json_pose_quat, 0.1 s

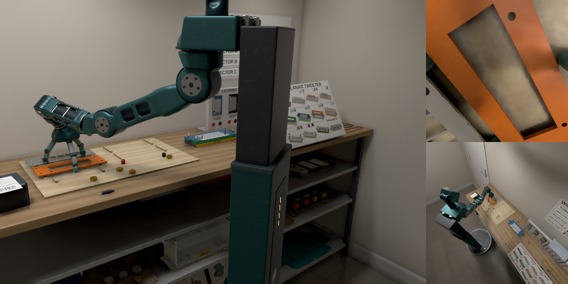R 655 -43 22, 0 0 -100, -4 100 0, 146, tips 0 -81 152, 70 41 152, -70 41 152. Base. Camera -350 898 503, 38 -88 -29, -92 -40 2
{"arm": {"position": [0.655, -0.043, 0.022], "rotation": [0.001, 0.019, -1.000, -0.001], "gripper": 0.146, "thumb": [0.000, -0.081, 0.152], "index": [0.070, 0.041, 0.152], "middle": [-0.070, 0.041, 0.152]}, "base": [0.000, 0.000, 0.000]}

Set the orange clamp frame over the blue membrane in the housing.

{"arm": {"gripper": 0.132, "thumb": [0.000, -0.071, 0.152], "index": [0.063, 0.037, 0.152], "middle": [-0.062, 0.037, 0.152]}}
